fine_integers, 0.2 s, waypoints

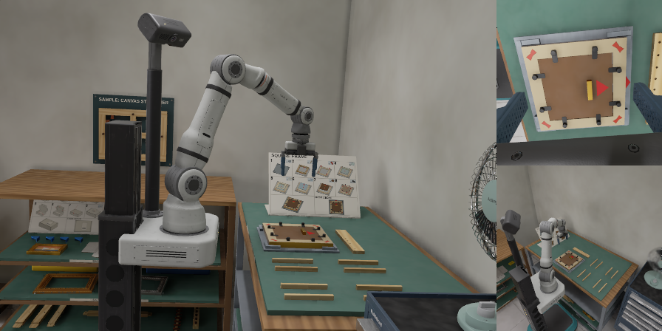R 468 260 257, 0 0 -100, 100 5 0, 110. Base. Camera 217 -1526 567, 3 99 -16, 100 -2 5
46830,26040,25730,21684,22720,36,11000,0,0,0

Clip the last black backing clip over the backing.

done
